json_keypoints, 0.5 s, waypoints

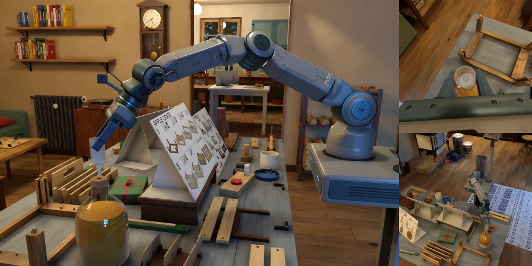R 774 404 335, 54 32 -78, 51 -86 0, 37. Camera 344 1156 563, 20 -95 -23, -98 -21 0
{"arm": {"points": [708.5, 365.2, 428.3, 759.1, 428.0, 335.0, 788.0, 379.2, 335.0]}}

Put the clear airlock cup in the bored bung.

{"arm": {"points": [709.5, 363.0, 416.3, 764.0, 422.1, 324.4, 787.0, 383.1, 324.1]}}
